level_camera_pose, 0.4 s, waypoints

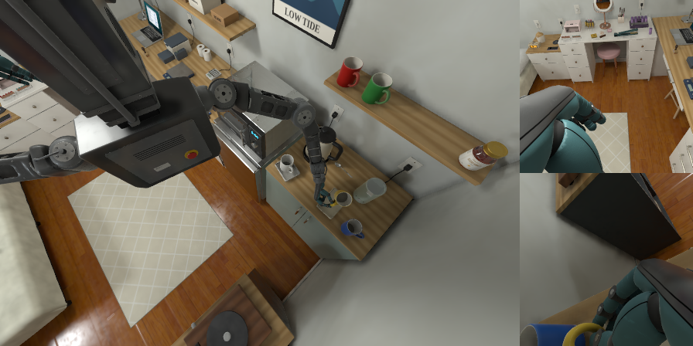R 357 1035 260, 74 26 -63, -64 58 -51, 2, tips 19 36 124, 24 54 125, 6 51 123, -10 43 56. L -785 434 557, 37 90 25, 86 -22 -46, 96, tips 15 12 123, 21 -106 124, 4 -106 125, -13 -107 122. Base. Camera 2000, -3 92 40, 100 3 0
R589759315574526437436558449002t500500500i500500500m500500500r500500500 L304609389537590525586478454096t500500500i500500500m500500500r500500500 B500500500

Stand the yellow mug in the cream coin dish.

R589760315574525438437556446000t507539478i495480490m498481488
